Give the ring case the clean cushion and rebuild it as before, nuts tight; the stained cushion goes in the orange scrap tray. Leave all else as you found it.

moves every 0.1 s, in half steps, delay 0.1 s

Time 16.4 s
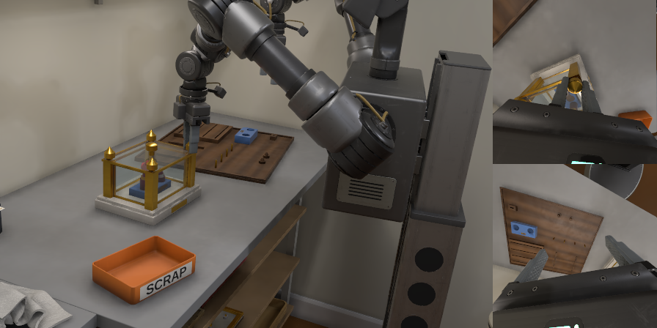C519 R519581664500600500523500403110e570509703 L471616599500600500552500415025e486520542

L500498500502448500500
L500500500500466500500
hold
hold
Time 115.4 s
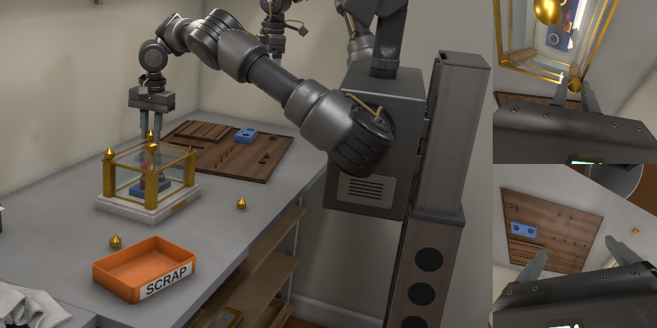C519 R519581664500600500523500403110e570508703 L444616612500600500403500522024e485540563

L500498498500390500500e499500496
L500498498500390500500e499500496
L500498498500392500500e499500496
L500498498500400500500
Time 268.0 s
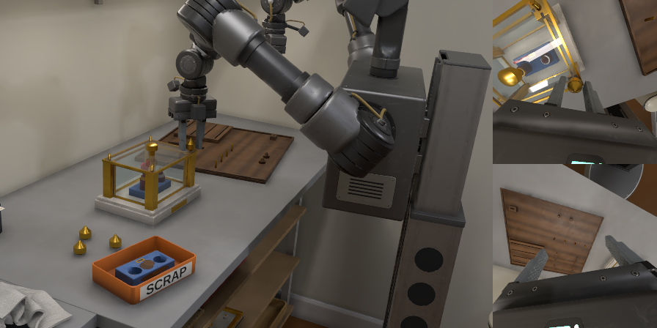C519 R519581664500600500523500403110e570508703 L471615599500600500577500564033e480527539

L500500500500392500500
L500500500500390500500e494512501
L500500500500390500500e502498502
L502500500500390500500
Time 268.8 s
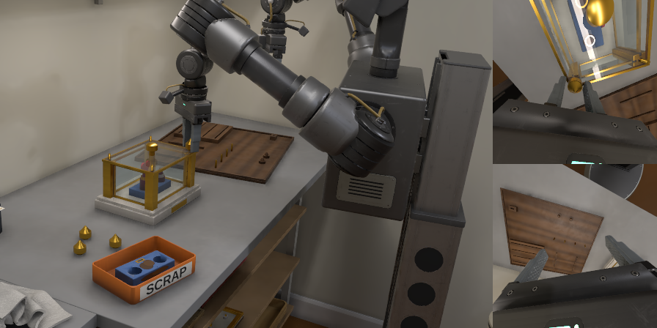C519 R519581664500600500523500403110e570508703 L471615599500600500439500579033e478530539

L500498500500390500500e502496500
L500500500500392500500e500500500
L500500500500392500500e498504500
L500500500500392500500e500500500
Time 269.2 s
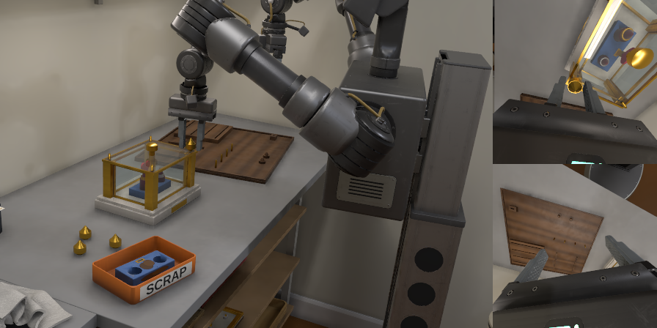C519 R519581664500600500523500403110e570508703 L471615599500600500400500509033e479529539

L500500500500390500500
L502500500500396500500e494512497
L500500498502436500500
L500500498500478500500
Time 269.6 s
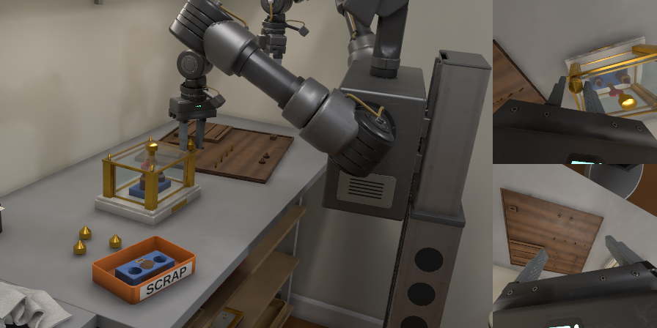C519 R519581664500600500523500403110e570509703 L471615599500600500428500431033e477531539

L500500500
L500500502500500500500
L500500500500502500487
L500500498500508500500
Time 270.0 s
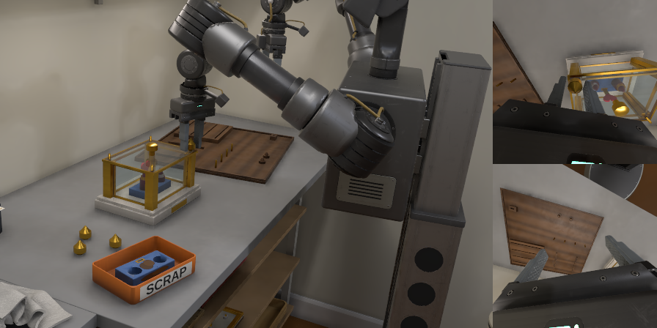C519 R519581664500600500523500403110e570508703 L471615599500600500431500427033e477531539

L500500498500520500500
L500500500500554500500
L502500500500588500493e510480503
L502500500500606500500
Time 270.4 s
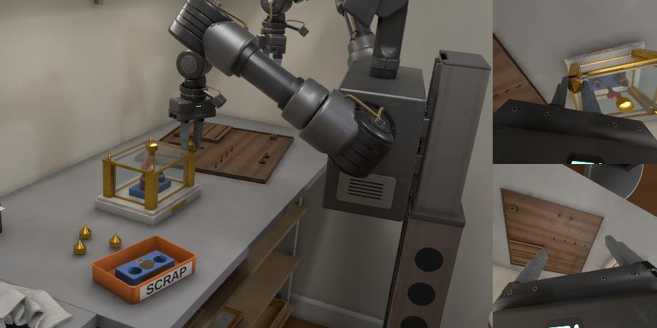C519 R519581664500600500523500403110e570508703 L471615599500600500418500443025e478531539

L502500500500610500500
L502500500500610500500e517478504
L502500500500610500500
L502500500500608500500
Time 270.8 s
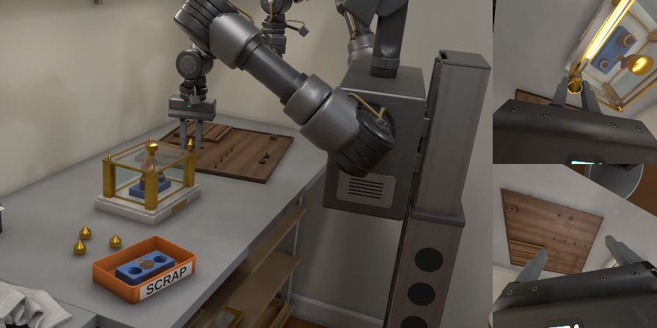C519 R519581664500600500523500403110e570508703 L471615599500600500404500529024e482525540

L502500500500610500500
L502500500500610500500e521476509
L502500500500610500500
L502500500500610500500
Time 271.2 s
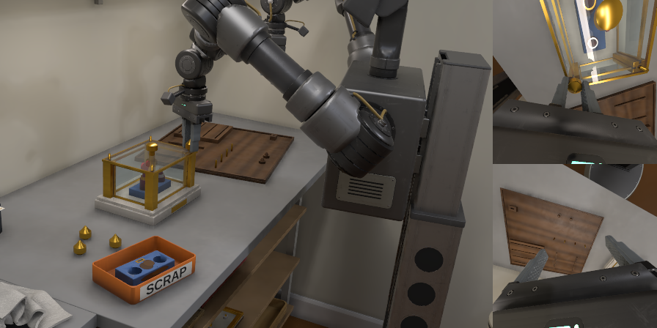C519 R519581664500600500523500403110e570508703 L470615599500600500456500590024e485520541

L502500500500610500500
L502500500500610502500e522478511
L502500500500610502500
L502500500500610500500
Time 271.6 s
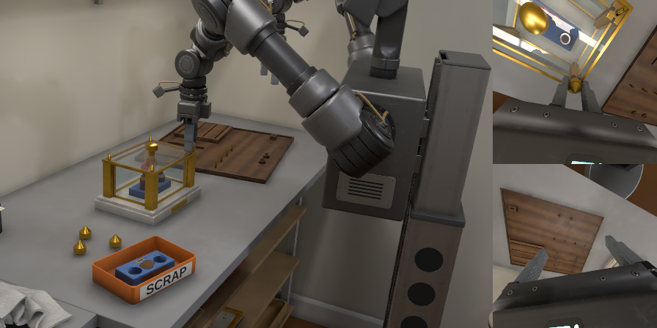C519 R519581664500600500523500403110e570508703 L470616599500600500536500593024e490516543

L502500500500610500500e509494505
L502500500500610500500
L502500498500610500500e500500502
L502500498500610500500e494504499
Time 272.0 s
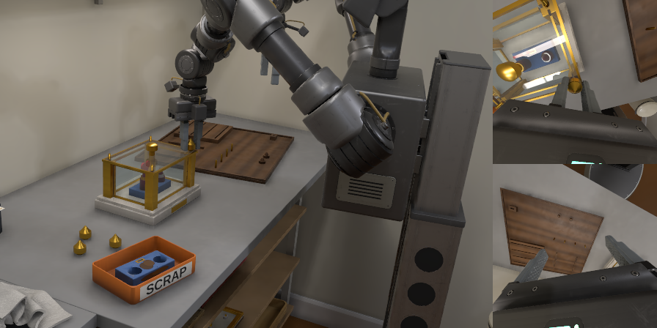C519 R519581664500600500523500403110e570508703 L470616599500600500593500537024e491515544

L502500498500610500500e498502500
L502500498500610500500e500500502
L502500498500610500500e502500502
L502500498500608500500e498502498
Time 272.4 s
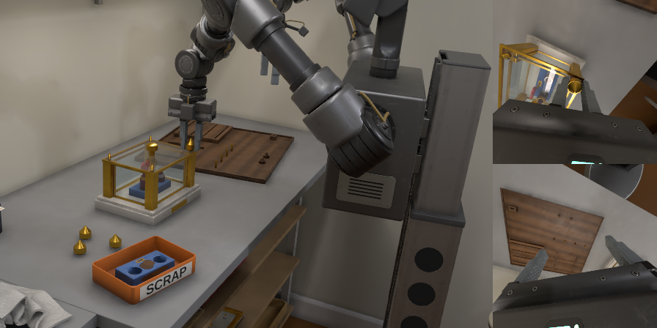C519 R519581664500600500523500403110e570508703 L471616599500600500590500457024e491515544

L502500498500608500500e498502500
L502500500500608500500e498502498
L502500500500602500500
L502500500500564500500
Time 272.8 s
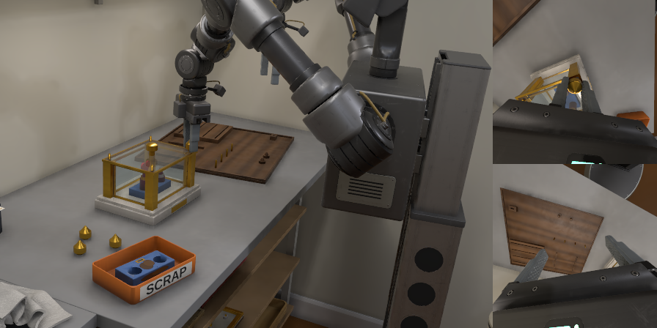C519 R519581664500600500523500403110e570508703 L471616599500600500541500409024e491515544

L502500500500524500500
hold
hold
L502500500500492500510
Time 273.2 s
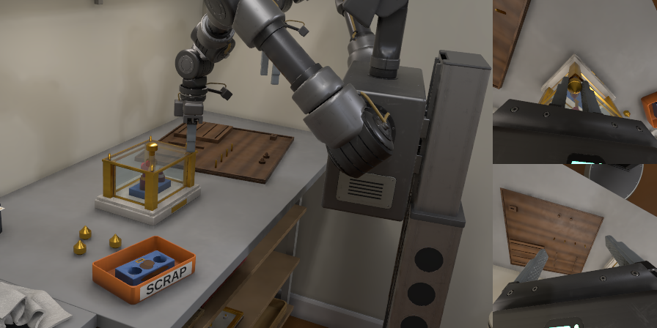C519 R519581664500600500523500403110e570508703 L471616599500600500513500401024e492514545

L502500500500480500509
L500500500500444500500
L498500498500410500500
L498500498500394500500
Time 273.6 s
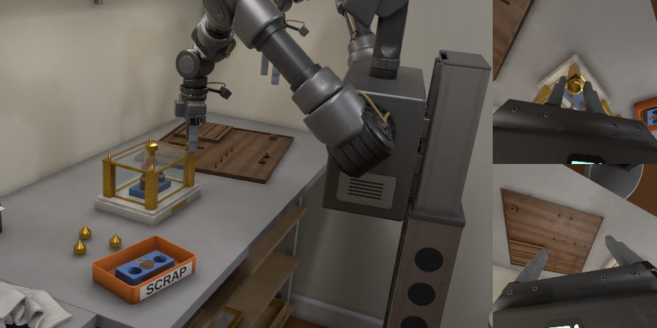C519 R519581664500600500523500403110e570508703 L471616599500600500532500405033e491515544

L500500500500390500500
L502500500500390500500
L500500500500390500500
L500500500500392502500
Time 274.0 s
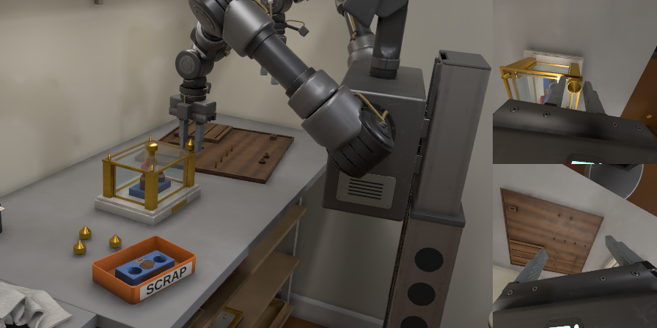C519 R519581664500600500523500403110e570508703 L471616599501600500591499458033e486520541

L500500500500392500500e487514496
L500498500500390500500
L500500500500390500500
L500500500500390500500
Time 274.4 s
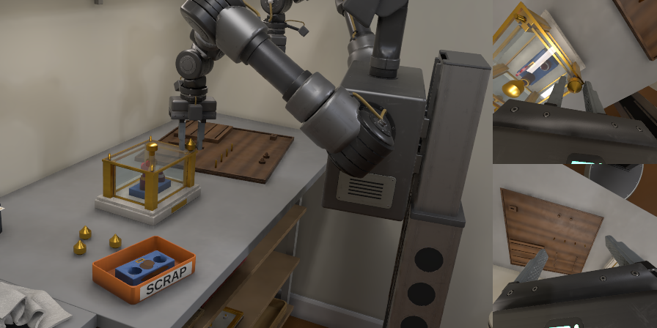C519 R519581664500600500523500403110e570508703 L471616599500600500593500537033e483524540

L500500500500390500500
L500500500500390500500
L500500498500392500500e490516497
L500500500500390500500e500500500
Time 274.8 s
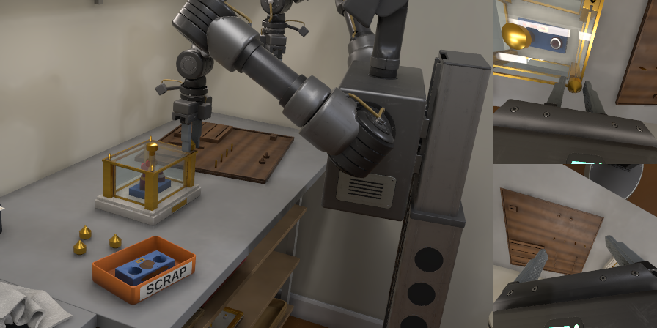C519 R519581664500600500523500403110e570508703 L471616599500600500536500593033e479529539

L502500500500392500500
L502500500500392500500e500500502
L500500498500390498500e502498500
L500500500500390498500e500502500
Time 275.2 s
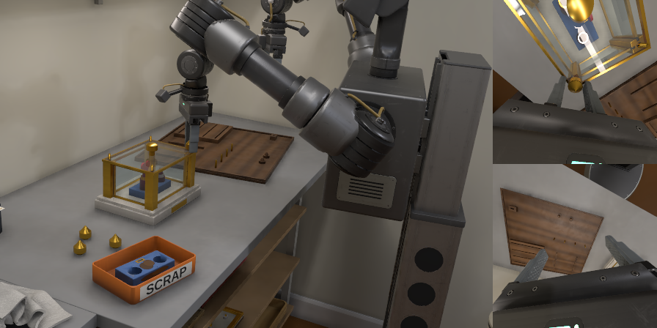C519 R519581664500600500523500403110e570508703 L471616599500600500447500585033e479529539

L500500500500390500500e500500500
L500500500500390500500
L500500500500390500500e500498500
L500500500500392500500e502496500
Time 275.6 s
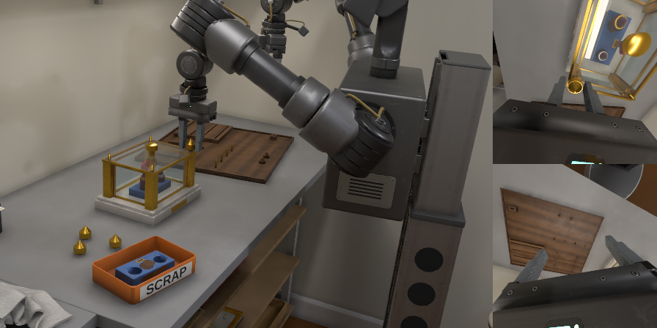C519 R519581664500600500523500403110e570508703 L471616599500600500402500519033e478530539

L500498500500392500500e504494501
L500500500500390500500e500500500
L500500500500396500500
L500500500500436500500
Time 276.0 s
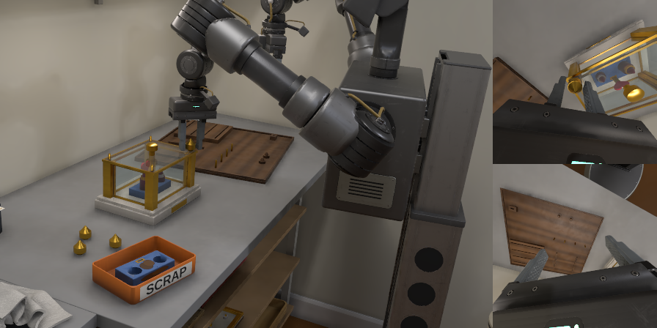C519 R519581664500600500523500403110e570508703 L471616599500600500413500450033e478529539

L500500498500478500500
hold
hold
L500500500500506500487
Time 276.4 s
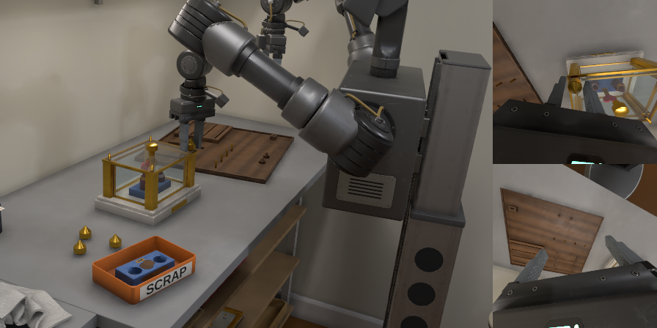C519 R519581664500600500523500403110e570508703 L471616599500600500431500428033e477531539

L500500500500520500500
L500500500500556500500
L500500500500590500492e512480502
L500500500500606500500
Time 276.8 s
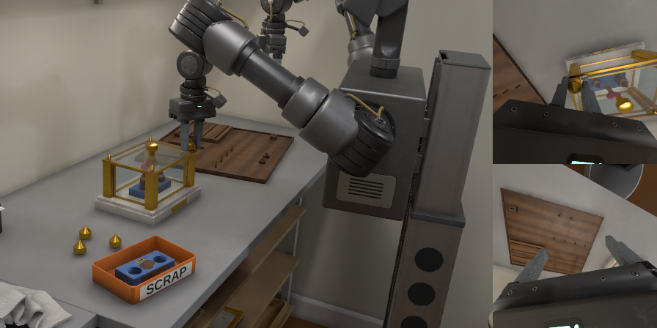C519 R519581664500600500523500403110e570508703 L471616599500600500413500450025e479529539

L500500502500610500500
L502500502500610500500e517478504
L502500502500610500500
L502500502500610500500
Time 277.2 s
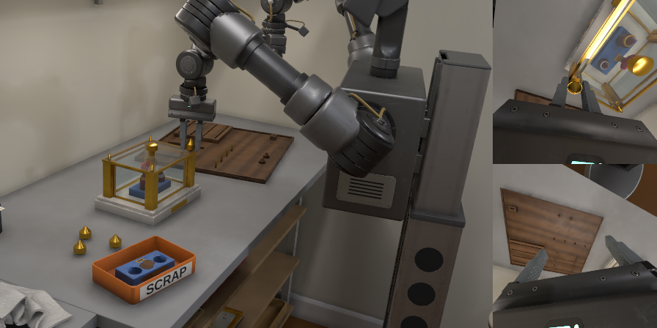C519 R519581664500600500523500403110e570508703 L470616599500600500402500519025e481526540

L502500500500610500500e519478508
L502500500500610500500
L502500500500610500500
L502500500500610500500
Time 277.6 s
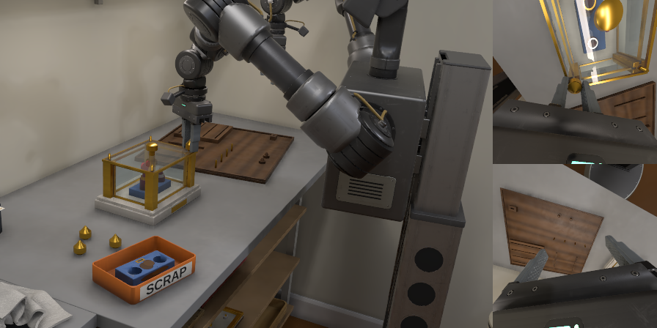C519 R519581664500600500523500403110e570509703 L470616599500600500447500585025e485521541

L504500499500610500500e522476513
L504500499500610500500
L504500499500610502500
L504500499500610502500
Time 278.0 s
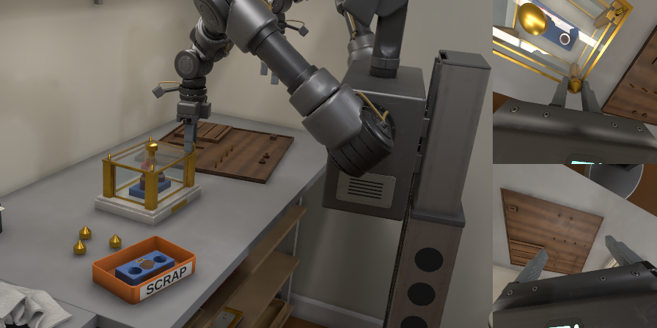C519 R519581664500600500523500403110e570508703 L470616599500600500535500594025e490516543

L504500499500610500500e509494505
L504500497498608500500e498504498
L504500497498610500500
L502500498500612500500e500500502
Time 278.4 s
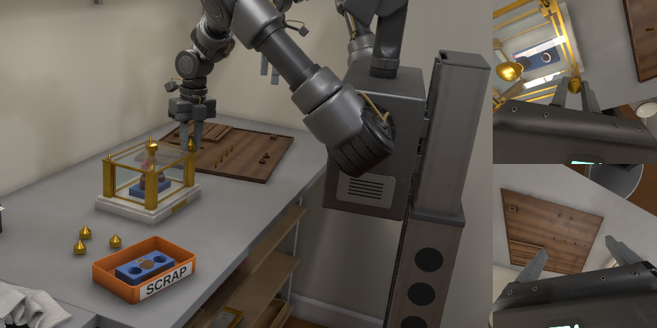C519 R519581664500600500523500403110e570508703 L470616599500600500588500547025e491515544

L502500498500610500500e498500500
L502500498500610500500e498502498
L502500498500608500500e496504499
L502500498500610500500e500500500
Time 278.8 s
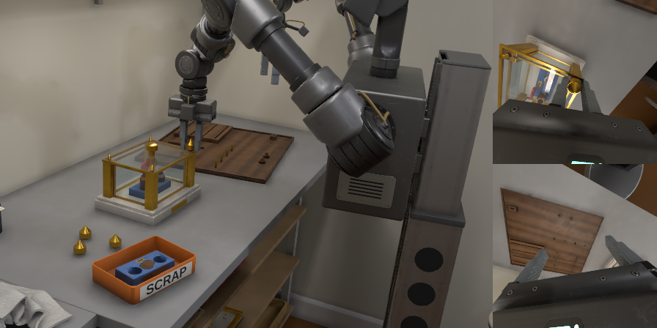C519 R519581664500600500523500403110e570508703 L471616599500600500594500467025e491515544

L502500498500608500500e500500502
L502500498500608500500e502498502
L500500498500602500500
L500500498500564500500
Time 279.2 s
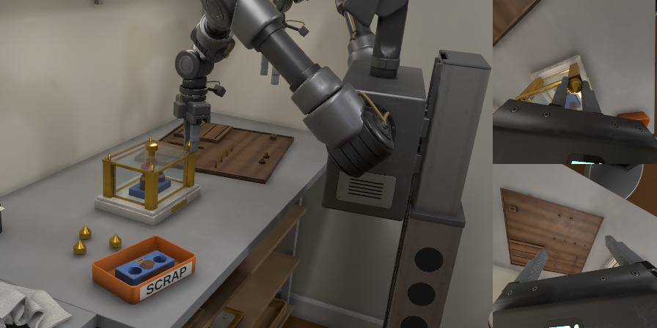C519 R519581664500600500523500403110e570508703 L471616599500600500541500409025e491515544

L500500498500524502500
hold
L500500498500500500500
hold
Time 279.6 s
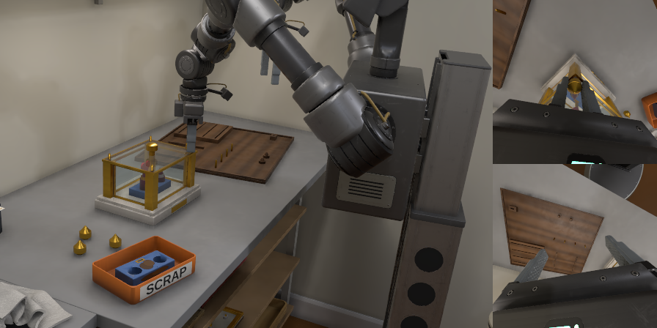C519 R519581664500600500523500403110e570508703 L471616599500600500513500401025e492514545

hold
L500500498500492500510
L500500498500480500508
L500500500500446500500
L500500502500410500500
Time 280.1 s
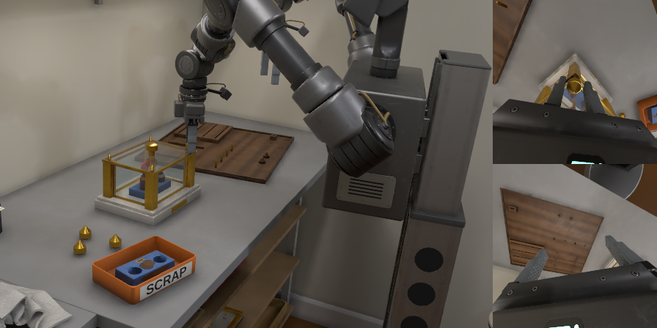C519 R519581664500600500523500403110e570508703 L471616599500600500532500405033e491515544

L500500500500394500500
L500500500500392500500
L500500500500392500500
L500498500500390500500
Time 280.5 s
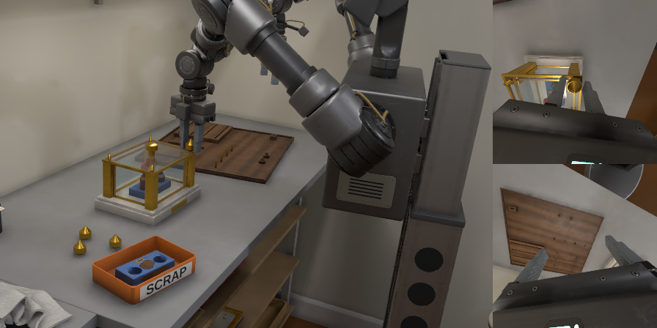C519 R519581664500600500523500403110e570508703 L471616599500600500590500457033e486519542

L500500500500390500500
L500500500500390500500e485518494
L500500500500390500500
L502500500500390500500
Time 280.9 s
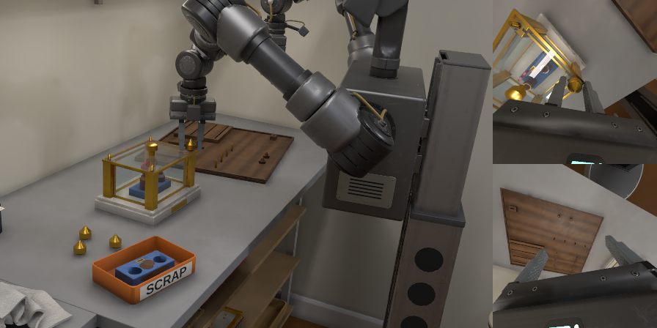C519 R519581664500600500523500403110e570508703 L471616599500600500592500538033e483524540

L500500500500392500500
L500500500500390500500
L500500500500390500500e490516497
L500500500500392500500
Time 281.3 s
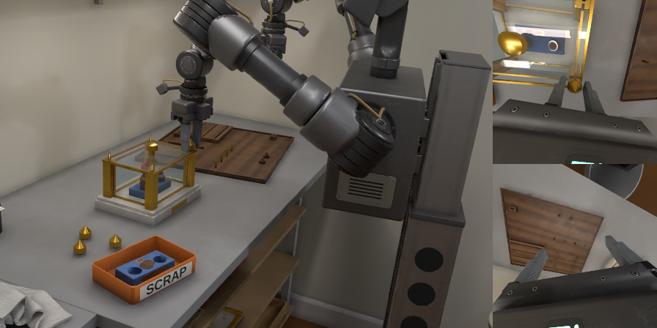C519 R519581664500600500523500403110e570508703 L471616599500600500536500593033e479528539

L500500500500390500500e492514499
L500500500500392500500e498502500
L500500498500390500500
L502500500500390500500e502498502
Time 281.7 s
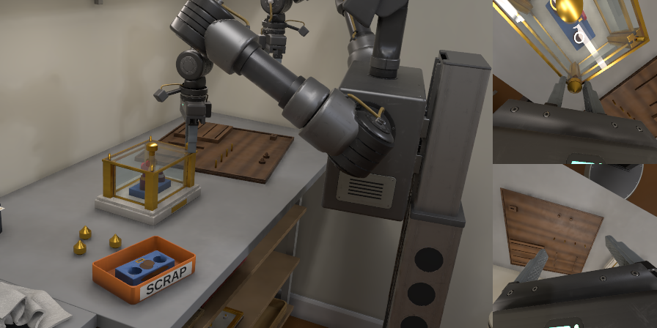C519 R519581664500600500523500403110e570508703 L471616599500600500456500590033e478530539

L500500500500392498500
L500498500500392500500e504494501
L500500500500390500500e502496500
L502500500500390500500e502496502
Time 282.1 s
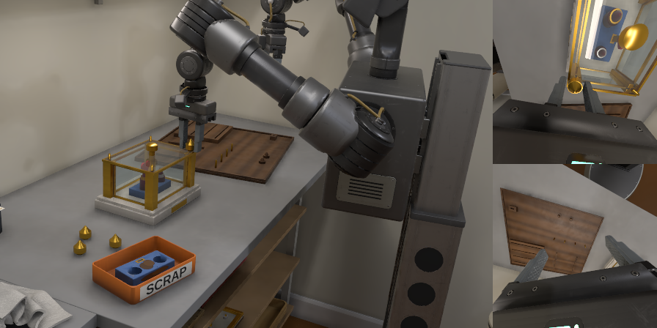C519 R519581664500600500523500403110e570508703 L471616599500600500408500539033e478530539

L502500500500390498500e500500500
L500500500500390500500e498502498
L500500500500390500500e500500498
L500500498500398500500
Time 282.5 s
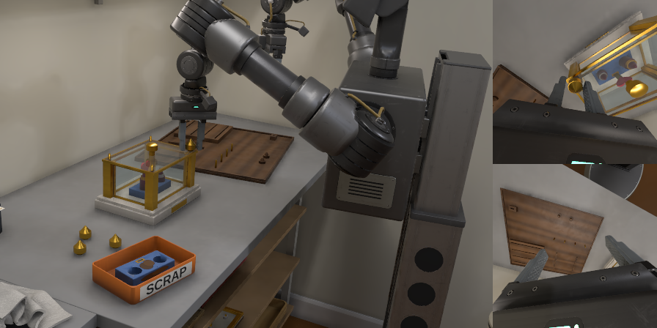C519 R519581664500600500523500403110e570508703 L471616599500600500409500459033e478530539

L500500498500436500500
L500500500
hold
hold
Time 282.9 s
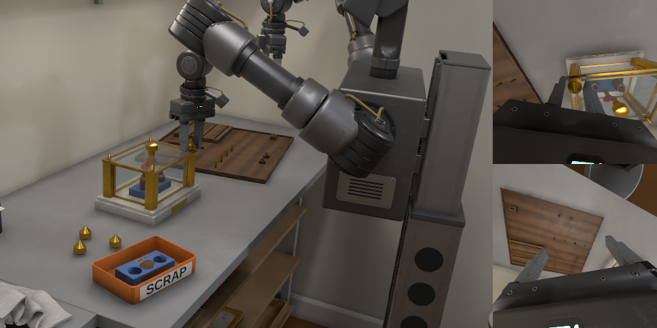C519 R519581664500600500523500403110e570508703 L471616599500600500431500428033e478531539

L500500500500506500487
L500500500500520500500
L500500500500556500500e510484501
L500500500500590500500
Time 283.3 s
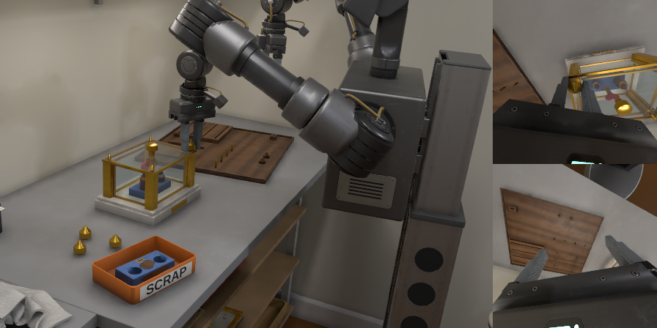C519 R519581664500600500523500403110e570508703 L471616599500600500418500443025e479529539

L502500500500606500500
L502500500500610500493e515478504
L502500500500610500504
L502500500500610500500
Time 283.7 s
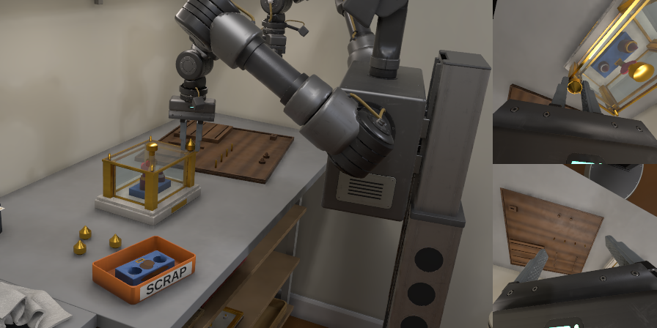C519 R519581664500600500523500403110e570508703 L471616599500600500400500509024e481526539

L502500500500610500500e519476508
L502500500500610500500
L502500500500608500500
L502500500500608502500
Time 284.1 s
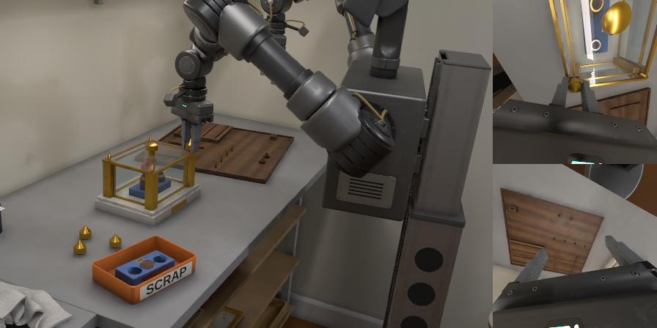C519 R519581664500600500523500403110e570508703 L470616599501600500447500585025e485521541

L502500500500610502500e522478511
L502500500500612500500
L502500500500608500500
L502500500500610500500
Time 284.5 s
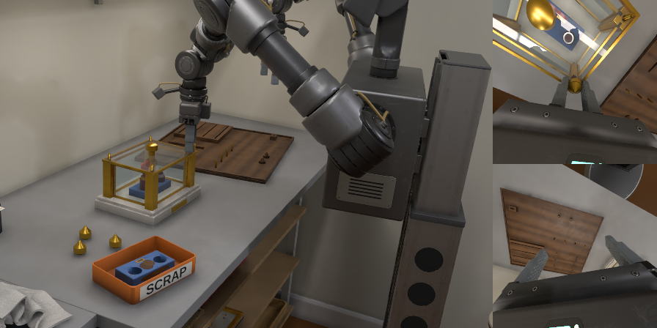C519 R519581664500600500523500403110e570508703 L470616599500600500526500597024e489517543

L502500500500610500500e511490505
L502500500500610500500
L502500500500608500500e502498500
L502500498500608500500e495504495
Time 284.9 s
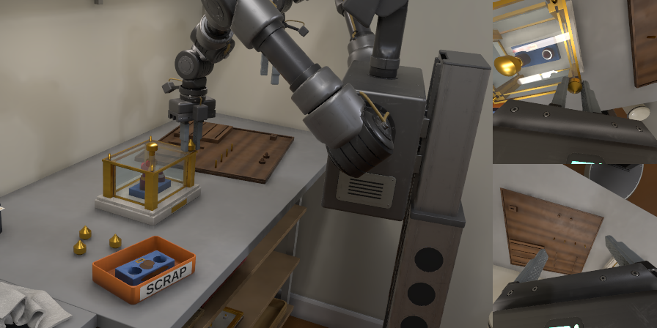C519 R519581664500600500523500403110e570508703 L470616599500600500583500555024e491515544

L502500498500610500500e498502498
L502500498500612500500e500500500
L502500498500610500500e500498500
L502500498500608500500e498502498
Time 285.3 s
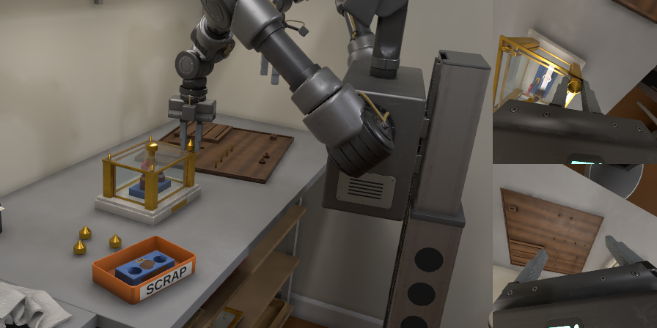C519 R519581664500600500523500403110e570508703 L471616599500600500595500467024e491515544

L502500500500610500500e498500498
L502500500500610500500e498502498
L502500500500610500500
L502500500500602500500
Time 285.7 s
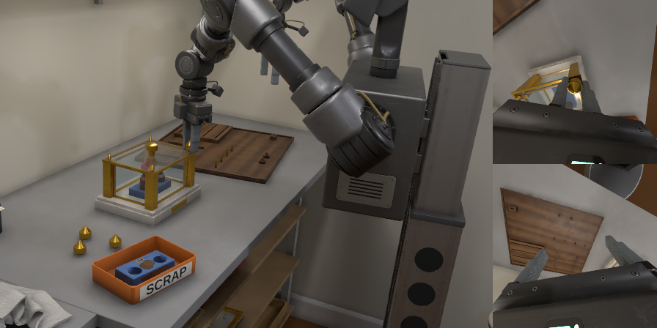C519 R519581664500600500523500403110e570508703 L471616599500600500550500413024e491515544

L502500500500564500500
hold
hold
hold
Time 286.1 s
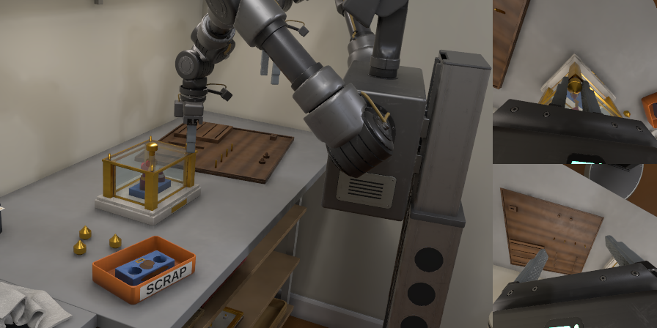C519 R519581664500600500523500403110e570508703 L471616599500600500513500401024e493514545

L502500500500494500510
L502500500500480500508
L500500498500444500500
L498498498500410500500
L500500500502392500500
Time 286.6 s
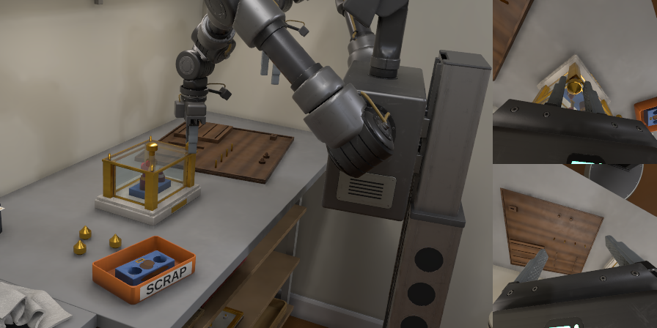C519 R519581664500600500523500403110e570508703 L471616599500600500532500405032e492515545

L500500500500390500500
L500500500500392500500
L500498500500392500500
L500500500500392500500e485516494
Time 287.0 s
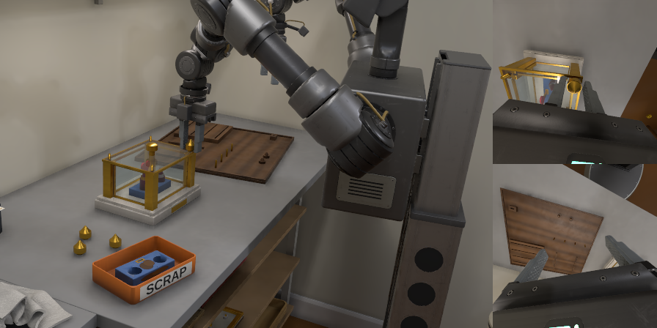C519 R519581664500600500523500403110e570508703 L471616599500600500591500458032e487519542

L500500500500392500500
L500500500500390500500
L500500500500390500500
L500500500500390500500
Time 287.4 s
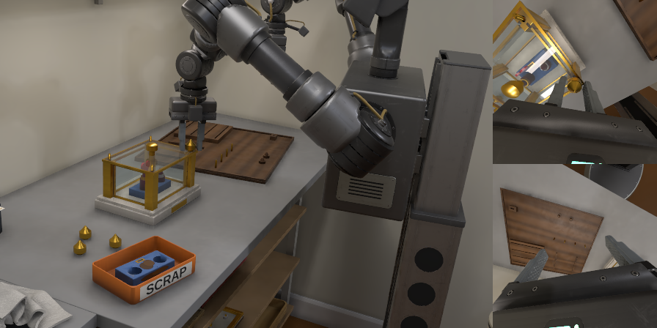C519 R519581664500600500523500403110e570508703 L471616599500600500593500537032e483523540

L500500500500390500500e488518498
L500500500500390500500
L502500500500390500500
L500500500500392500500
